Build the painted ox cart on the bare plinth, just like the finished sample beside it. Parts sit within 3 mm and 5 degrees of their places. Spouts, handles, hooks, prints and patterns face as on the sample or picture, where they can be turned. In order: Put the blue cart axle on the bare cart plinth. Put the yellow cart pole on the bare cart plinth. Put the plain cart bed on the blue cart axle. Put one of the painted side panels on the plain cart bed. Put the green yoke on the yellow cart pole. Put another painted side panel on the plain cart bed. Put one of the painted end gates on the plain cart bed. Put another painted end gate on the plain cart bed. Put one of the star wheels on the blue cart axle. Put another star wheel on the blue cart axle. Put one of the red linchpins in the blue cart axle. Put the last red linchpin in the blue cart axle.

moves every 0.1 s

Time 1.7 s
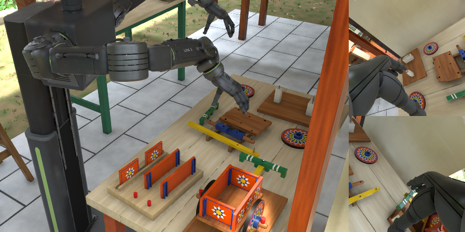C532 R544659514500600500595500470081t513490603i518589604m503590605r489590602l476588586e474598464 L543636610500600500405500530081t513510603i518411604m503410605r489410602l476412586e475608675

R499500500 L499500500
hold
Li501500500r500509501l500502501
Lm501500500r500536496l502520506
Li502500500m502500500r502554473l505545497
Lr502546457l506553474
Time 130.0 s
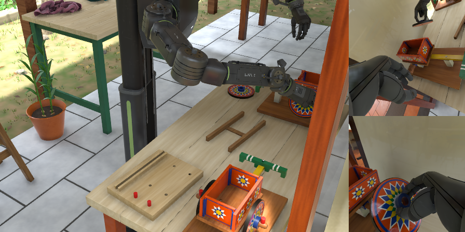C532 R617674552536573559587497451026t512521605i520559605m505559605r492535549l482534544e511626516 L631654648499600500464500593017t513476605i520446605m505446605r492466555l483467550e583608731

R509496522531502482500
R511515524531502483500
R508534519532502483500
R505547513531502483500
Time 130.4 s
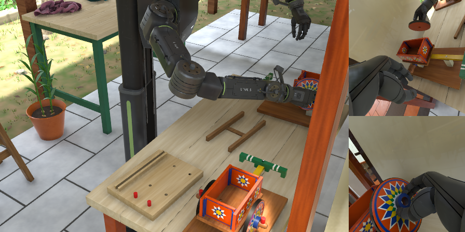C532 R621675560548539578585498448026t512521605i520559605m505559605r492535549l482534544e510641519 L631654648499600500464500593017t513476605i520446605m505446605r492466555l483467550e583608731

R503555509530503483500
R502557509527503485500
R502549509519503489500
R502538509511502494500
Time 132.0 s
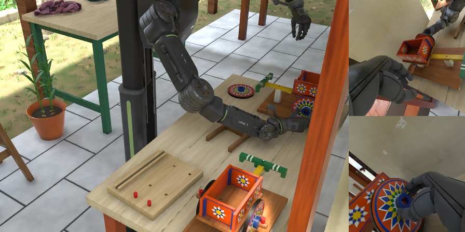C532 R625697566554497584584499446025t511521604i520558605m505559605r492536548l482535543e519662536 L631654648499600500464500593017t513476605i520446605m505446605r492466555l483467550e583608731

R507500513
R509500515
R510500517
R510500517
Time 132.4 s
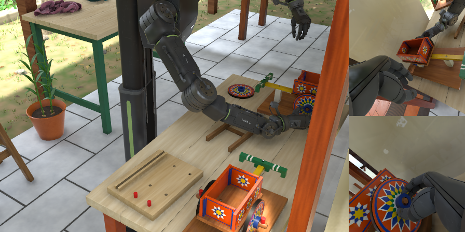C532 R628697571554497584584500446025t511521604i520558605m505559605r492536548l482535543e522663539 L631654648500600500464500593017t513476605i520446605m505446605r492466555l483467550e583608731

R509500515
R506500510
R502500505
Rt502508499
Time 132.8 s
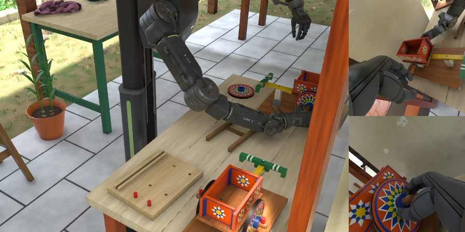C532 R630697574554497584584500446025t511521604i520558605m505559605r492536548l482535543e524664541 L631654648499600500464500593017t513476605i520446605m505446605r492466555l483467550e583608731

hold
hold
Rt501504499i500498500m500498499 L490507499500502501500t500505500i500495500m500495500
R498500499t499500500i500499500m500500501 L479515497500505502500t500511500i500489500m500489500
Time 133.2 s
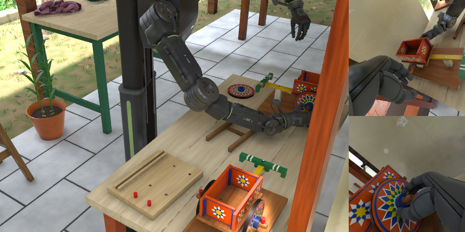C532 R630697574554497584584500446026t512520605i521559605m505559605r492536548l482535543e524664541 L630655647499600500465500594021t512478605i520444605m505443605r492466555l483467550e583608731

Rt499499500i500501500m500501500 L466525496500509502500t500512500i500488500m500488500
R497500497t500498500i500502500m500502500 L458531495499511503500i500492500
R493501490t500498500i500503500m500502500 L452536494499513504500
R487500482499500500500t500497500i500503500m500503500 L449537493499513505500
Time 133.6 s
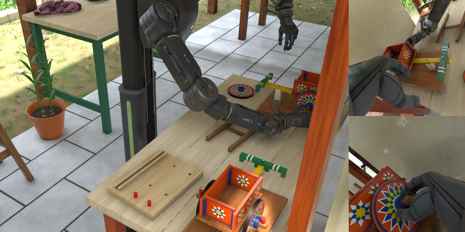C532 R629697572554497584584500446030t511518605i521561605m505561605r492536548l482535543e523664540 L616665646496600500477499597042t512488605i520434605m505433605r492466555l483467550e581612734

R481497474496500502500t501493500i500506500m500506500r500499502l500500501 L447538493500514505500
R477491469491499504500m500505500r500498503l500500503 L447538492499514504500
R475481468483498508500i499504500r500497503l500498504 L447539493499514504500
R474472470476497511500r500499505l500499502 L448538493499514505500
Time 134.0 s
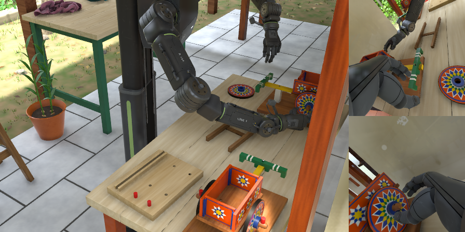C532 R622694562553510584585498447042t512512605i520566605m505566605r492533551l482534547e516659531 L599678643491600500493499600042t512488605i520434605m505433605r492466555l483467550e581617735

R473465472470496514500l501498503 L448538493499514505500e504514494
R473464473468495515500 L448539493500514505500e506513492
R474464474468495515500 L453538494500512504500
R475465475469496515500r500500501l500500501 L460538495500510503500
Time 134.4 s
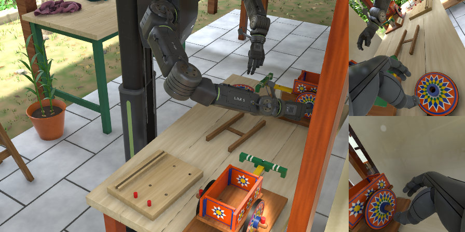C532 R613683554544548576588495453042t512512605i520566605m505567605r492533555l482532549e507639518 L582691641486599502508499600042t512488605i520434605m505433605r492466555l483467550e582622733

R475467476470496515500l500500501 L472534497499507502500
R475467476470496515500 L483530499
R476469474471497514500e504407505 L492521500
R478470474472498512500e496428507 L497512500500501500500
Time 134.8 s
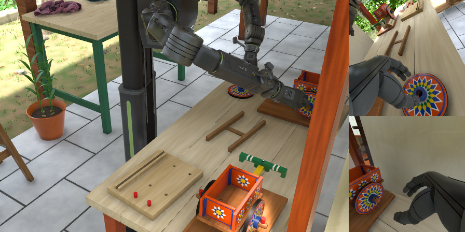C532 R605673546531576557591494458043t512511605i520566605m505567605r492533555l482532550e507609515 L577700640485599502513500599042t512488605i520434605m505433605r492466555l483467550e583627730

R480473476474498512500e492449507
R479473479474497513500e485466504
R477471479471496515500e481478501 L499501500500500500500
R476468479469495516500e480487499
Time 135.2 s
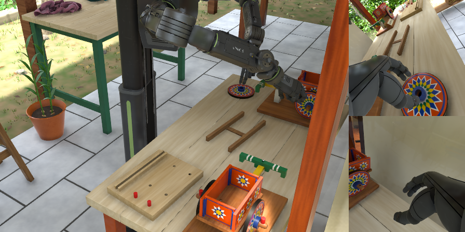C532 R598664537518593532592495462043t512511605i520566605m505567605r492533555l482532550e502596516 L577700640485599502513500599042t512488605i520434605m505433605r492466555l483467550e584628730

R476468479469495516500e484492499 L499500501
R479472482474496514500t500501500e489496499
R484478485479497511500e493499499
R490486490486498507500e497501499
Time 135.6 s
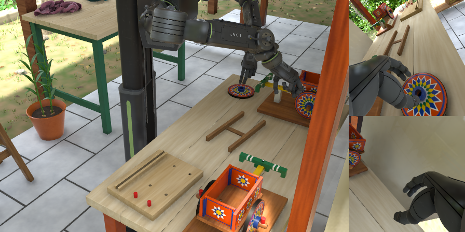C532 R591656530503600504594499467042t512512605i520566605m505567605r492533555l482532550e497595515 L577700640484599502513500599042t512488605i520434605m505433605r492466555l483467550e584628730

hold
R497497498
hold
R499499501
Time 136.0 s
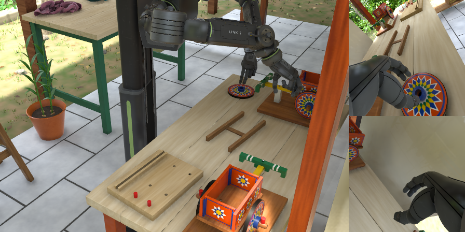C532 R590655529500600500595500467042t512512605i520566605m505567605r492533555l482532550e497595515 L577700640484599502513500599042t512488605i520434605m505433605r492466555l483467550e584628730

hold
hold
hold
R500501501
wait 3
L500509501
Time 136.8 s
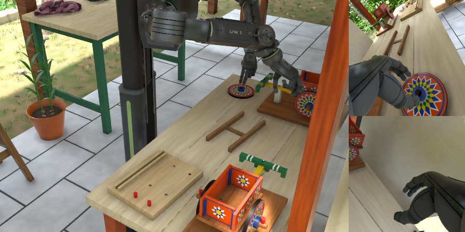C532 R591655529500600500595500468042t512512605i520566605m505567605r492533555l482532550e497595515 L577700640485599502513500599042t512488605i520434605m505433605r492466555l483467550e584628730

L500517501
L500524501
L500526500t500496500i500503500m500503500
L499524500t500494500i500505500m500505500
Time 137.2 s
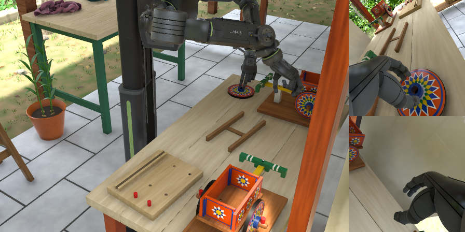C532 R591655529500600500595500467042t512512605i520566605m505567605r492533555l482532550e497595515 L577707640484599502513500599041t512488605i520434605m505433605r492466555l483467550e584631728

L499520501t500494500i500505500m500505500
L499513501t500495500i500505500m500505500
Lt500496500i500506500m500505500
Lt500496500i500506500m500505500
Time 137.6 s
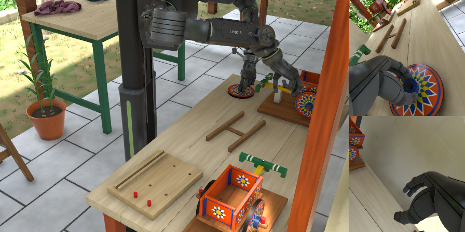C532 R591655529500600500595500467042t512512605i520566605m505567606r492533555l482532550e497595515 L577712640484599502513500599029t513481605i520440606m505439605r492466555l483467550e584633727

Lt500501500i500506500m500505500
Lt500501500i500501500m500505500
Lt500495499i499503499m500501499
L500496501t501488498i499503499m500501499r500500498l500500498
L500485502500499501500e500490504
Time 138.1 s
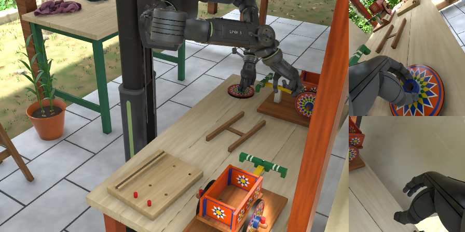C532 R591655529500600500595500467042t512512605i520566605m505567605r492533555l482532550e497595515 L577711641484599502513500599026t512481605i520443606m505442605r492466555l482467550e584633727

L504471506498496504500t501490498i500504499m500503499r500500497
L510461515497490510500t500493499i500505499m500505499l500500498
L518456525495484516500r500500498
L523454533493479521500r500500498l500500498
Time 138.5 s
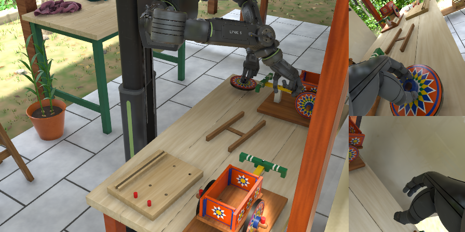C532 R591655529500600500595500467042t512512605i520566605m505567605r492533555l482532550e497595515 L580700644476597498504503600024t513479605i520444605m505442605r492466552l482467547e580628734

L526454537492477524500
L527455539491475526500t501492498i499503499r500500498l500500498
L527455540491475526500
L526456540491474526500
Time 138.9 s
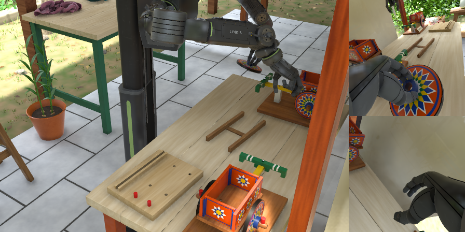C532 R591655529500600500595500467042t512512605i520566605m505567605r492533555l482532550e497595515 L588685656453586479475509596024t513479605i520444605m505442605r492466550l482467545e569624747

L526456541492475526500
L525457541492475527500r500499499l500499499
L524457541492475526500
L523459539492475525500
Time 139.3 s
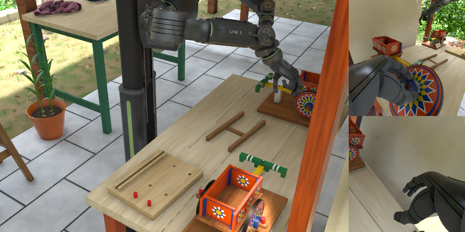C532 R591655529500600500595500468042t512512605i520566605m505567605r492533555l482532550e497595515 L596669669439566456446505584024t513479605i520444605m505442605r492466549l482466544e558621754

L520463535493478522500
L515471528494483518500r499499499
L510481519495488513500
L505490510
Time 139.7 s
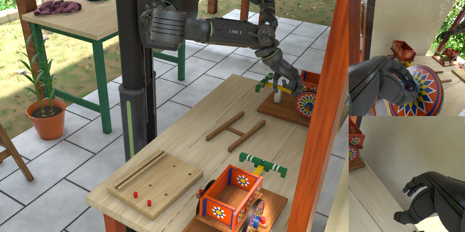C532 R591655530500600500595500467042t512512605i520566605m505567605r492533555l482532550e497595515 L602658678438549439428497570024t513479605i520444605m505442605r491465548l482466544e552618758

hold
hold
hold
B500500499
B500500492
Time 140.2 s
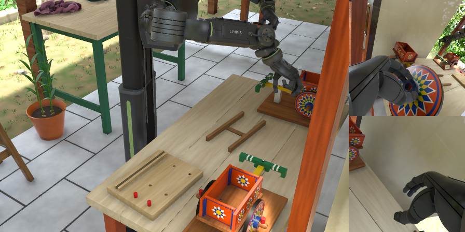C532 R591655529500600500595500467042t512512605i520566605m505567605r492533555l482532550e497595515 L603657679438546436427496568024t513479605i520444605m505442605r491465548l482466544e551618758

B500500480
B500500465
B500499452
B499499441
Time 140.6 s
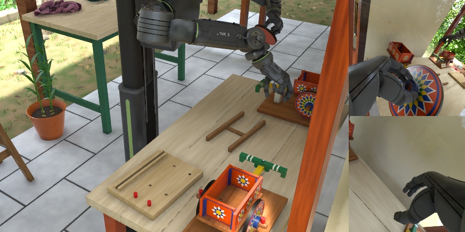C532 R579654520500600500591500459042t512512605i520566605m505567606r492533555l482532550e485595515 L606657668432546443434496575024t513479605i520444605m505442605r491465548l482466544e562618751

B499500433
B500500428
B500500427
B500499429
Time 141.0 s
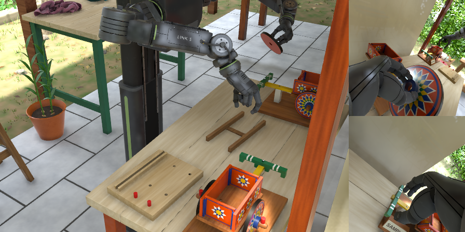C532 R551654503500600500580500440042t512512605i520566605m505567605r492533555l482532550e458595518 L608657642422546458451496587024t513479605i520444605m505442605r491465548l482466544e582618733

B499499433
B500499441
B500500452
B500500465
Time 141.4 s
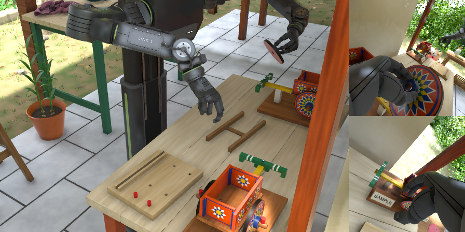C532 R524655494501600500568499427042t512512605i520566605m505567606r492533555l482532550e435595525 L605657620416547473467495594024t513479605i520444605m505442605r491465548l482466544e597618715

B499500480
hold
R499500502
hold
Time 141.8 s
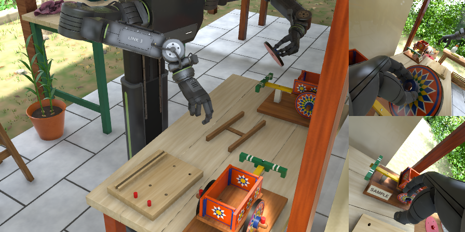C532 R519654493500600500566499425042t512512605i520566605m505567605r492533555l482532550e431595527 L604657616415546476470496595024t513479605i520444605m505442605r491465548l482466544e599618711

hold
hold
Lt499492498i500502499
L499500501
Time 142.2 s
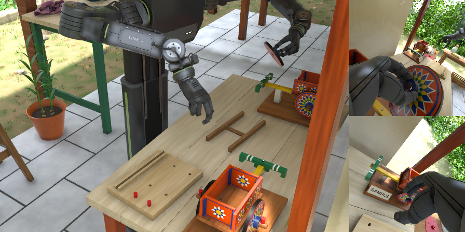C532 R519654493500600500566500425042t512512605i520566605m505567605r492533555l482532550e431595527 L604657616415546476470496595024t512479604i520444605m505442605r491465548l482466544e599618711

hold
hold
L513501502501496504500
L527502503502492508500
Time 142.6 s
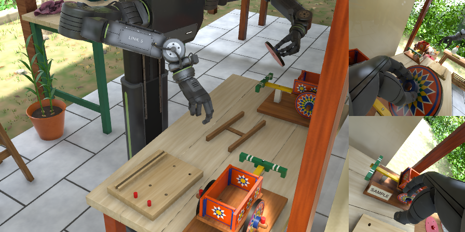C532 R519654493500600500566500425042t512512605i520566605m505567605r492533555l482532550e431595527 L606657616414545474468494595024t511479604i520444605m505441606r491465548l482466544e599618711

L538503504503488511500t502493499m500505498
L543503505503487512500
L545503505503486513500
L552503506503484515500
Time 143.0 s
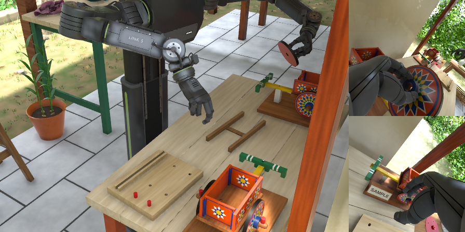C532 R519654493500600500566500425042t512512605i520566605m505567605r492533555l482532550e431595527 L621657617413534463456485589024t513479605i520444605m505442605r491465548l482466544e601619708

L559504507504482517500
L564505508505480519500
L566505508505479520500
L566506507505478521500e511524472
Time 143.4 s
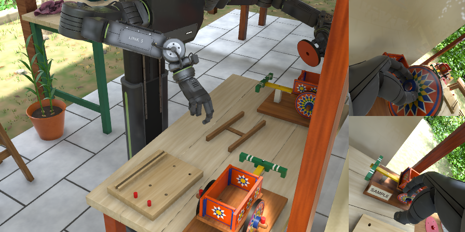C532 R519654493500600500566500425042t512512605i520566605m505567605r492533555l482532550e431595527 L643658619418518446443470576024t513479605i520444605m505442605r491465548l482466544e604625701

L562510507505478521500e509529470
L551527507505476523500e504533475
L537545507506475524500e498534483
L520560506506475523500e493535494
